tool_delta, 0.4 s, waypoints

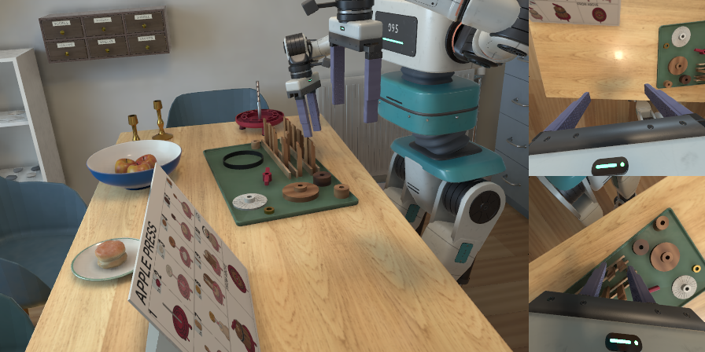R 115 500 1485, 15 98 -9, -53 1 -85, 50. L 157 284 972, 0 100 1, -30 -1 95, 128. Base. Camera 640, -3 40 92, 100 6 0

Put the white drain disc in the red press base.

R512622503486513555500 L500499500501500500500 B500500500
